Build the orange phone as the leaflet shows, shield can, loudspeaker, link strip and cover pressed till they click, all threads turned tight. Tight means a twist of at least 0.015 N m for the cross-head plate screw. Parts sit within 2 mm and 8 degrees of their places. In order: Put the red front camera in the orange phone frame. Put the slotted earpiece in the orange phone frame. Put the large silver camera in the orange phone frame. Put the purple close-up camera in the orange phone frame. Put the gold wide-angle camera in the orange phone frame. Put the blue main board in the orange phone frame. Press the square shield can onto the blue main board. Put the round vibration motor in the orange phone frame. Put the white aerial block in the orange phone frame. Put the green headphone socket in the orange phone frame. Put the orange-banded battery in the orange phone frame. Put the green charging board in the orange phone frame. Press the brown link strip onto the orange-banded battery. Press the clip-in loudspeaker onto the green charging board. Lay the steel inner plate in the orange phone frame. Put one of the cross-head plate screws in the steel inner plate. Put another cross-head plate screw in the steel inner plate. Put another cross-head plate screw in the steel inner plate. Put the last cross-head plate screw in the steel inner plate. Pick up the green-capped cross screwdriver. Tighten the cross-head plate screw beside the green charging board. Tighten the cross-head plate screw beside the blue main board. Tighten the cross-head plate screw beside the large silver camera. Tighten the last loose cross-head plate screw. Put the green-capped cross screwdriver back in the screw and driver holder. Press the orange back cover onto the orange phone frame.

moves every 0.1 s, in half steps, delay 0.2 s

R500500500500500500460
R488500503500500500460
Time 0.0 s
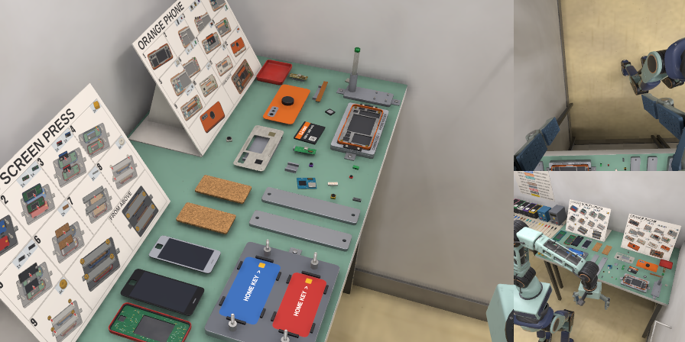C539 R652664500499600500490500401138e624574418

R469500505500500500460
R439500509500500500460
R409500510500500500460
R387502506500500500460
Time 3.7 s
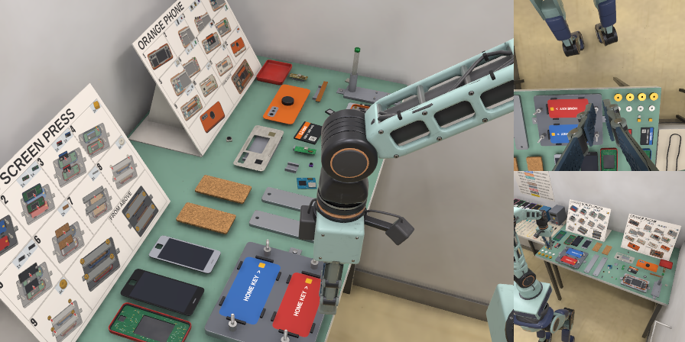C539 R530682401500600499490500401017e608571396

R500454500e502458498
R500456500e502458498
R500466502e498460504
R500484500e496474504
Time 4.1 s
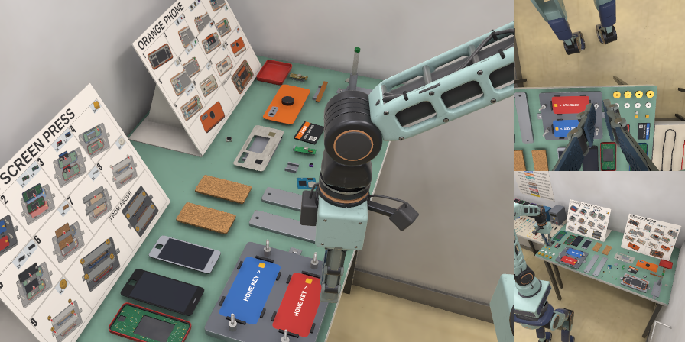C539 R530674401500600500490500401017e608563395

hold
hold
hold
hold
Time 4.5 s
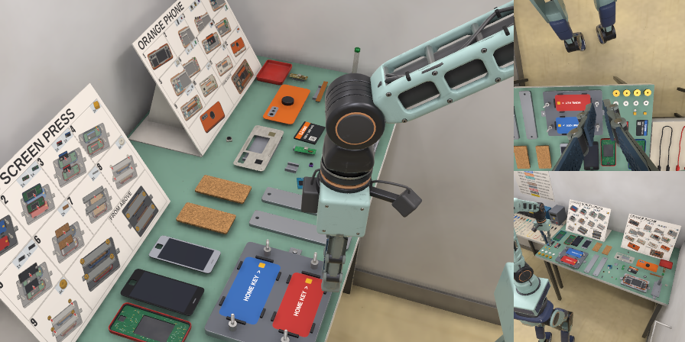C539 R530670401500600500490500401017e608558396

hold
B500499500
B500496499
B500493498
B500490496
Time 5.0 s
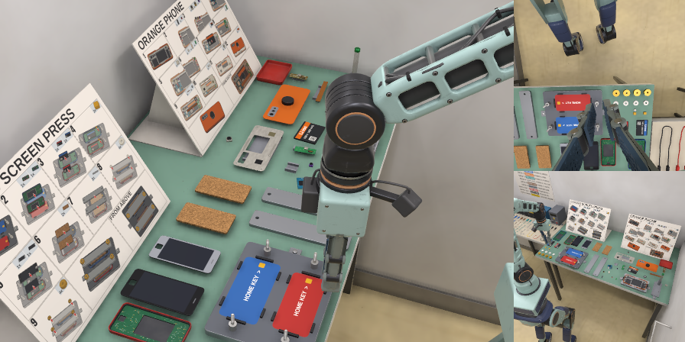C539 R530670402500600500490500401017e608558396

B500487495
B500483495
B500480494
B500478493
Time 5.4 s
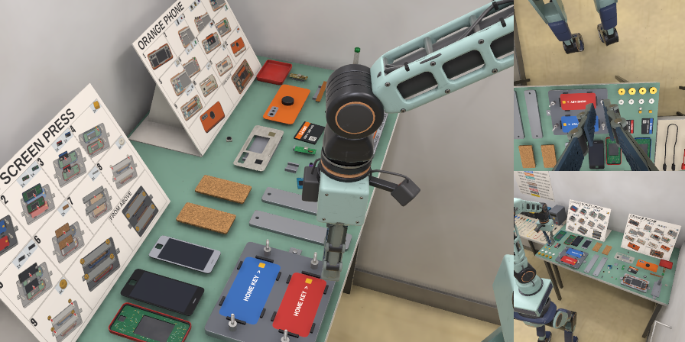C539 R531670408500600500488500401017e608558400

B500475492
B500473491
B500471491
B500469490
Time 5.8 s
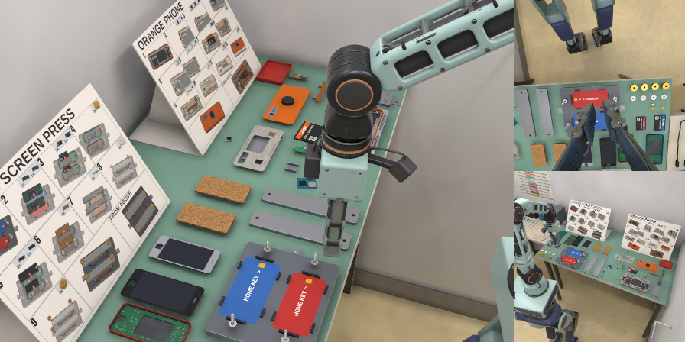C539 R532670420500600500486500401017e609558410

B500467489
B500465489
B500464489
B500463488
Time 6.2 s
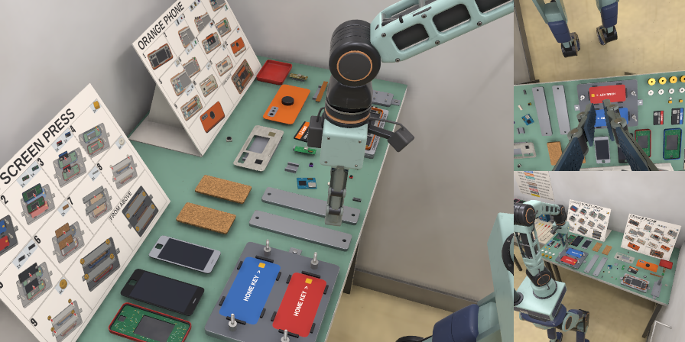C539 R535670437500600500483500401017e611558424

B500462487
B499462488
B499462488
B500462488
